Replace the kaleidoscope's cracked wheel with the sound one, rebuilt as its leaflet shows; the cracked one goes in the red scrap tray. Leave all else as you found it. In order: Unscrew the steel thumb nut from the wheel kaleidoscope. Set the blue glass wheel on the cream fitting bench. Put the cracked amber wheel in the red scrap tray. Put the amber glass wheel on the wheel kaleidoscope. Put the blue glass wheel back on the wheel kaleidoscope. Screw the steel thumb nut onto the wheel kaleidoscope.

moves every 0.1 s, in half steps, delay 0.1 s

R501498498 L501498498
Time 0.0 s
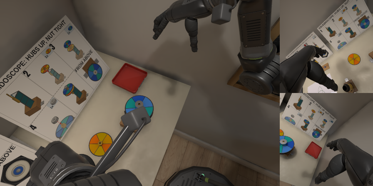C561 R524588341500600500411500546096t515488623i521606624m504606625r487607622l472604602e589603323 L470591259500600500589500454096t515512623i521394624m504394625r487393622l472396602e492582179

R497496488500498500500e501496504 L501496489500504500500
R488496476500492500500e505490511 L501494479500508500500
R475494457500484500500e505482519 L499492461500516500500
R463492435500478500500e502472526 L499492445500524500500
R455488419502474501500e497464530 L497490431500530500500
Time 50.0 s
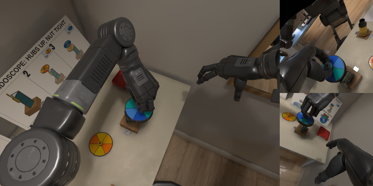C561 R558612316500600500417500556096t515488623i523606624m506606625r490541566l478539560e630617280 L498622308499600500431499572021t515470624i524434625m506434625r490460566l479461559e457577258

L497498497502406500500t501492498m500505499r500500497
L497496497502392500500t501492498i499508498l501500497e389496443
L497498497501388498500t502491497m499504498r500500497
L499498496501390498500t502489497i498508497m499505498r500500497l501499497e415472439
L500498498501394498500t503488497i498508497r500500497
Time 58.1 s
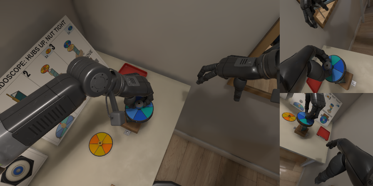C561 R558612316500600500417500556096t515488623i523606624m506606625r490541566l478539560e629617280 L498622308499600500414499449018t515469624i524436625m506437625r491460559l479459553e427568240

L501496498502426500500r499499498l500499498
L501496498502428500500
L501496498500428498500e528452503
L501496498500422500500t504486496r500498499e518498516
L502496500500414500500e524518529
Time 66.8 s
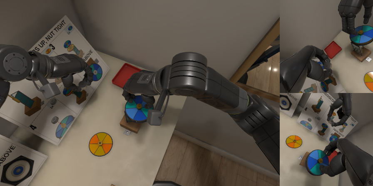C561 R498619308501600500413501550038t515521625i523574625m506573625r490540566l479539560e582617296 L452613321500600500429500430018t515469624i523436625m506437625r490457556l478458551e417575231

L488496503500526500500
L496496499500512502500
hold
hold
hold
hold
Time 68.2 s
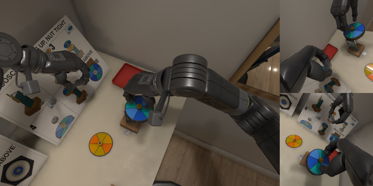C561 R499619308500600500413500550038t515521625i523573625m506573625r490540566l479539560e583617295 L450613321500600500421500439018t515469624i523436625m506437625r490457556l478458551e420576234

R501524498t500506500m500495500
R501528498t500505500i500496500m500495500
R501524498t500505500i500496500m500495500
R501514498t500505500i500496500m500495500
Rt500505500i500496500m500495500
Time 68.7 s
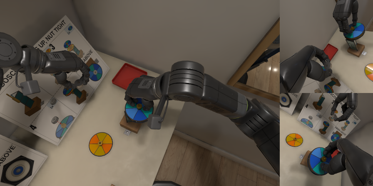C561 R499625308501600500413500550022t515529625i523567625m506565625r490540566l479539560e585620294 L450613321500600500421500439018t515469624i523436625m506437625r490457556l478458551e420576234

Rt500505500i500496500m500495500
Rt500505500i500496500m500495500
Rt500504500i500496500m500497500
Rt500501499i500496500m500500499
R501500498i500495500
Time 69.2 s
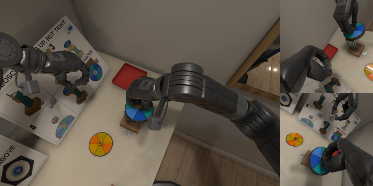C561 R499625308500600500413500550013t515534625i523562625m506561626r490540566l479539560e585620294 L450613321500600500421500439018t515469624i523436625m506437625r490457556l478458551e420576234

Rt500508498i500499500m500496499r500500499l500500499
Rt501513496i499497498m500493498r500500497l500500497 L501496498
Rt502517495i499495497m500492497l501500497
Ri499494498m500492497r500500497l501501497
R502496500r500500497l501501497
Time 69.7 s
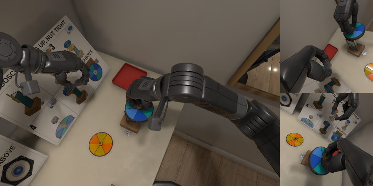C561 R499625308500600500413500550010t515536624i524561625m506560625r490540564l479539557e585621294 L450613321500600500421500439018t515469624i523436625m506437625r490457556l478458551e420576234

R500484500i499493498r500500497
R500472498r500500497l500500498
R501460498r500500497l500500498
R501456498
R504454501r500501497l500501498
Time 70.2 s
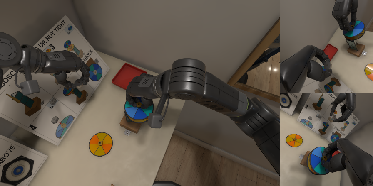C561 R499620308500600500413500550009t515536624i524561625m507559626r490540559l479540554e583617296 L450613321500600500421500439018t515469624i523436625m506437625r490457556l478458551e420576233

R510460506500498500500
R529470524500494502500
R548484544500490500500r500501499l500501499
R567494562500486500500
R578498571500484500500
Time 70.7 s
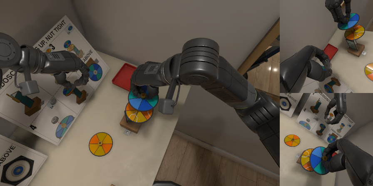C561 R505613314500600500411500545009t515536624i524561625m507559625r490542557l478541551e589613297 L450613321500600500421500439018t515469624i523436625m506437625r490457556l478458551e420576233

R582512574500482500500r499501499
R575528568500482500500
R553562548500482500500
R532590527500482500500
R515608511500482500500
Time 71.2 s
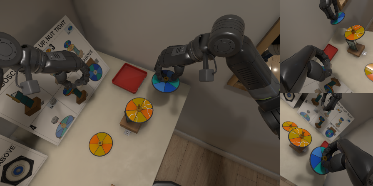C561 R523622331500600500405500530009t515536624i524561625m507559625r490542556l478542551e603617293 L450613321500600500421500439018t515469624i523436625m506437625r490457556l478458551e420576233

R507608502500482500500
R502610501500482500500
R502610501502484500500
R504606501502486501500
R504592499500490502500
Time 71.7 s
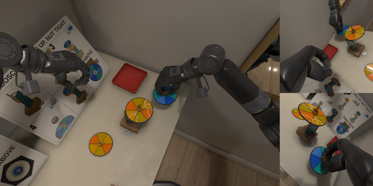C561 R524652332500600500401500515009t515536624i524561625m507559625r490542556l478542551e606628285 L450613321500600500421500439018t515469624i523436625m506437625r490457556l478458551e420576233

R501570498500494500500
R500544498
R500518498
hold
hold
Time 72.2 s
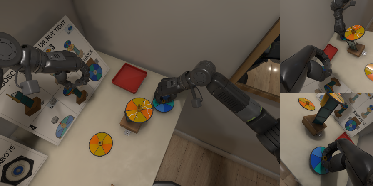C561 R525665332500600500401500511009t515536624i524561625m507559625r490542556l478542551e606631283 L450613321500600500421500439018t515469624i523436625m506437625r490457556l478458551e420576234

hold
R500496500
hold
R500502500
R502510500502500501500
R502514500
R502512500i498492497r500501500 Lt499487497i500506499
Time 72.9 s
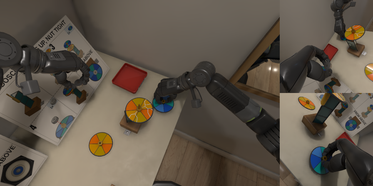C561 R525667333500600501401499511009t515536624i524561625m507559625r490542556l478542551e606632282 L450613321500600500421500439018t515469624i523436625m506437625r490457556l478458551e420576234

R500508498
R500504498
hold
hold
R501498498500498500500t501511497i499494498m499495498 Lt502487496
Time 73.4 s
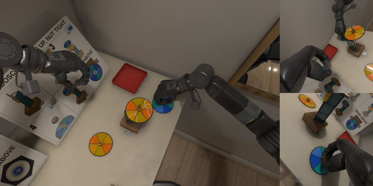C561 R525669333499600501401499511009t515536624i524561625m507559625r490543556l478542551e606632282 L450613321500600500421500439018t514469624i524436625m506436625r490457556l478458551e420576234

Rt500504499i500498499m500498499
R501496498500498500500t500499500i500501500m500501500
R501494498t500499500i500501500
R500480500t500498500i500502500m500502500
R500460500500504500500t500498500i500502500m500502500
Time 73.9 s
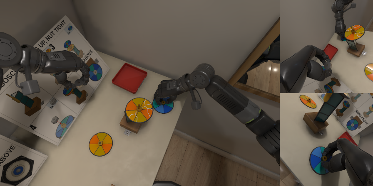C561 R525668333500600501400499509013t515534625i524563625m506560626r490543556l478542551e606632282 L450613321500600500421500439018t515469624i524436625m506436625r490457556l478458551e420576234

R500432498500508500500t500493500i500506500m500506500r500499501l500499501
R499410496500512500500t500489500i500511500m500511500r500500503l500500503
R497396495500514500500t500489499m500511499r500498506l500499503
R497388495500516500500i500505500r500499503l501497504
R497384495500516500500i499500500r500497504l501498504
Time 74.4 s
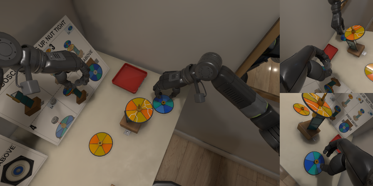C561 R524648332499600501402499519036t515523624i524574625m506572625r490541561l478541554e607625287 L450613321500600500421500439018t515469624i524436625m506436625r490457556l478458551e420576234

R496384493498516500500t500499500i500499500r500498504l500500503
R491384490498516500500i500499500l500501503
R486388485500516500500r500500502l501500502
R467410465500516498500r500501501l501500501
R445434444498518499500r500501501l501500501
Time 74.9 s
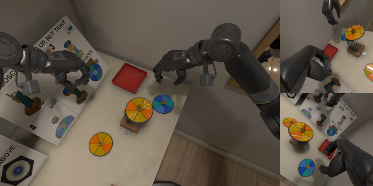C561 R522619330499600501406499533038t515521624i524573625m506574625r490539565l479539559e601614295 L450613322500600500421500439018t515469624i524436625m506436625r490457556l478458551e420576234

R426464428500518500500
R420486421500516500500
R425500422500514500500 Lt502487496i499507498
R434506432500514500500
R456524455
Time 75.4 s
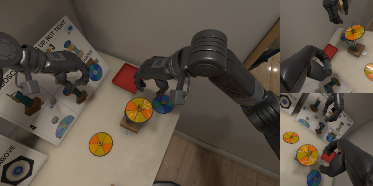C561 R503613312500600500412500547038t515521624i524573625m506574625r490540566l479540560e584614297 L450613321500600500421500439018t515469624i524436625m506437625r490457556l478458551e420576234

R480542476
R496548491498500500500
R502538500
R502520500
hold
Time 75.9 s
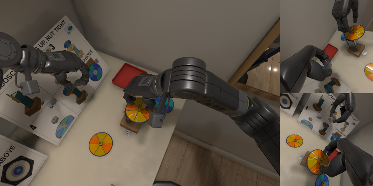C561 R499623308500600500413500549038t515521624i524573625m506574625r490540566l479540560e584619294 L450613321500600500421500439018t516469624i524436625m506437625r490457556l478458551e420576234

R501498498
hold
R502500500t500502500i500498500m500498500
R502512500t500504500i500496500m500496500
R501524498502502500500i500496500
R501530498t500504500i500496500m500496500
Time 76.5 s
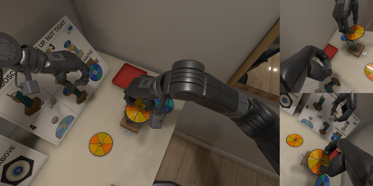C561 R499625308500600500413500549033t515523624i524570625m506571625r490540566l479540560e585621293 L450613321500600500421500439018t516469624i524436625m506437625r490457556l478458551e420576233

R501524498i500496500m500496500
R502514500t500503500i500496500m500496500
Rt500503500i500496500m500496500
Rt500503500i500496500m500496500
Rt500503500i500496500m500496500
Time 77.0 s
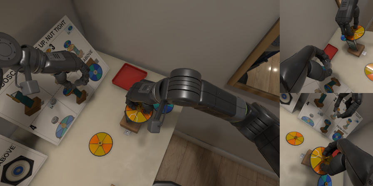C561 R499629308500600500413500550022t515527624i524564625m506565625r490540566l479540560e586623292 L450613321500600500421500439018t516469624i524436625m506437625r490457556l478458551e420576233

R501500498t500504500i500496500m500496500
Ri500495500m500496500
Rt500504500i500495500m500496500
Rt500504500i500501500m500496500 Lt503487496m499506498
Rt500504500m500501500
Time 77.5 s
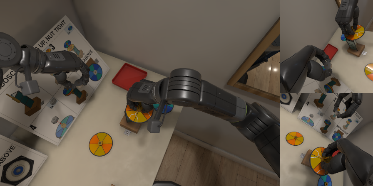C561 R498629308500600501413500550013t515532624i524559626m506560625r490540566l479540560e586623292 L450613321500600500421500439018t516469624i524436625m506437625r490457556l478458551e420576234

Rt500503499i499496499m500499499
Rt500508497i499493498m500496498r500500498l500500498
Rt501512496i498490498m499492497r500500497
R502498500t501512496l500500497
R501486498t501512496r500500497 Lt500487496i498508497
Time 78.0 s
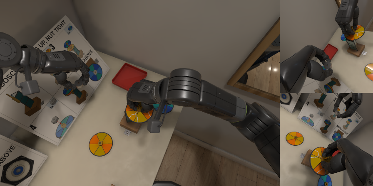C561 R498629308500600501413500550010t515534624i524559626m506558625r490540564l479540558e586623292 L450613321500600500421500439018t517469624i524436625m505437624r490457556l478458551e420576234

R503472497t501513496m500495498r500500497l501501498
R504458499i499491497r500500497l501501498
R502454500
R501452498r500501497l500500498
R501454498t502509497i498492497l500500498
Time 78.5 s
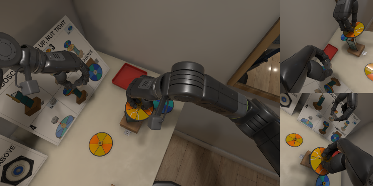C561 R498622308500600501413500550008t515535624i525558626m506558625r490540560l479541555e583618295 L450613321500600500421500439018t517469624i524436625m505437624r490457556l478458551e420576233

R501456504t502507498i498493498m500496499r500501497l500500498
R500460515498502500500t502509497i498493497l500501498 Lt500487496m500504499
R494472543498508500500t502511497m500496498r500501498
R486486569500514500500t502513496i498492497m500495498l500501499
R482496593502518500500r499502499
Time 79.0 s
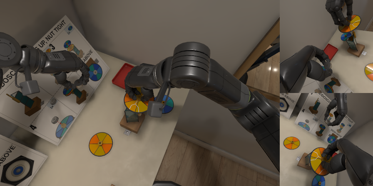C561 R498613314500600500415500553009t515534624i524558625m506557625r490541556l478542552e579612298 L450613321500600500421500439018t516469624i524436625m505437625r490457556l478458551e420576234

R479498604502522501500
R480510608500524502500
R481524604500524502500
R484550593502524500500
R484572578502524500500
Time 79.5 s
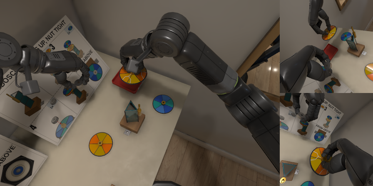C561 R492615338500600499426501567008t514534624i524558626m506557625r490543556l478542551e574607299 L450613321500600500421500439018t516469624i524436625m505437625r490457556l478458551e420576233

R488588567502524501500
R488596561502522501500
R490598560502522501500
R490598558502522501500
R492596549502520500500t503512497i498491497
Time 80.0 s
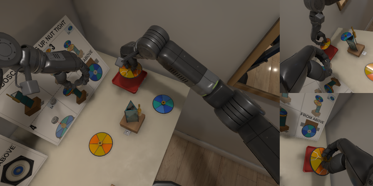C561 R488640358500600499442501582008t514534624i524558626m506557625r490543556l478542551e565611295 L450613321500600500421500439018t516469624i524436625m505437625r490457556l478458551e419575233

R493588539504518499500 Lt500488497m500506498
R497566521
R500544508502504501500
R500520500
R501508498
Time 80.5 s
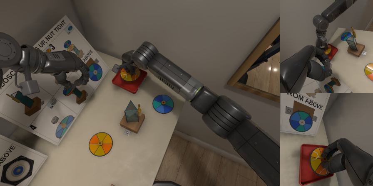C561 R487658366500600500451500587008t515534624i525558626m506557625r490543556l478542551e559613293 L450613321500600500421500439018t515470624i524436625m505437625r490457556l478458551e419575233

hold
hold
R502508500502500501500
R502522500t504513496
R503534497502500501500
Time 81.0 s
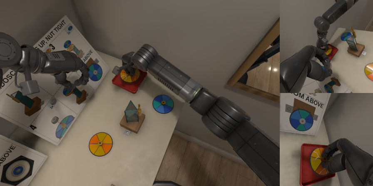C561 R487660366500600501451499587008t515534624i525558626m506557625r490543556l478542551e559615292 L450613321500600500421500439018t515470624i524436625m505437625r490457556l478458551e419575233

R501534498504500501500
R503528497
R501516498
hold
R501500498
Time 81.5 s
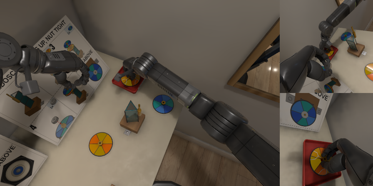C561 R487668366499600503451497587008t516534624i525558626m506557625r490543556l478542551e558617291 L450613321500600500421500439018t515470624i524436625m505437625r490457556l478458551e419575233

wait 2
Rt501506498i498495498m500498499
R501498498500498500500t500499500i500499500m500499500
R502496500i500501500m500501500
R504494499500498500500t500499500i500502500m500502500
R503478497500498500500t500499500i500502500m500503500
R503458495500498500500t500498500i500503500m500503500
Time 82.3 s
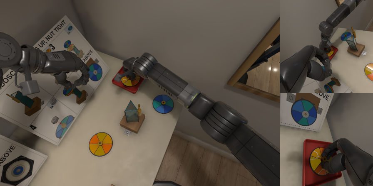C561 R487667366500600502450498586013t515532624i525560626m506559625r490543556l478542551e559617291 L450613321500600500421500439018t515470624i524436625m505437625r490457556l478458551e419576233

R502434491500496500500t500492500i500509500m500509500r500499504l501498502e516480515
R506416482t500488500i499513499m500513500l500499503
R510402467500496500500t500491500i499510499r500498507l501498505
R513398451498496500500l500499504
R513396445498496500500i500501500m501502500r500501503l500500502
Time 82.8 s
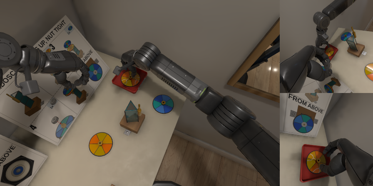C561 R487651362499600503447497585035t515521625i524572625m506571625r490541560l478540555e564614294 L450613321500600500421500439018t515470624i524436625m505437625r490457556l478458551e419575233

R513398443498496500500r500500502l500500502
R513398443498494499500r500500502
R512398439r500499502
R503408431498496499500l501500501e503470512
R494418419498494500500
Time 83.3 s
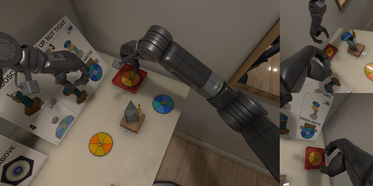C561 R490625348499600502444498583038t515520624i524573625m507573625r490541565l478540558e570610297 L450613321500600500421500439018t515470624i524436625m505437625r490457556l478458551e419575233

R479446408l501500501e487476505 Lt500486496
R462470398498496500500e487470507
R453488394498494499500e486458510
R453496396e482452511
R451498395498496500500e475446508
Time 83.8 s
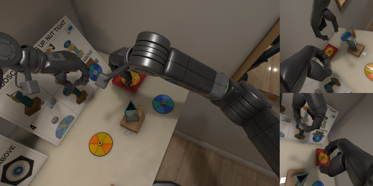C561 R482613321500600502440498580038t515520624i524573625m507573625r490540566l479539559e567600300 L450613321500600500421500439018t514470624i524436625m505437625r490457556l478458551e420575233

R453500394498494500500e465456500
R453504396e452474491
R453520403498494500500e450482488
R458552424500494498500e459504485
R467580451500494500500e473530484
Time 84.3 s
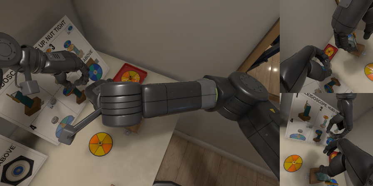C561 R469616295500600501437499578038t515520624i524573625m507573625r490540566l479539559e557593298 L450613321500600500421500439018t514470624i524436625m505437625r490457556l478458551e420575233

R474602469498496500500e487554483
R479608483498496500500e494558483
R481608488498496500500e498556482
R483610488500496502500
R485604489500496502500 Lt502487496i499507498m501506497
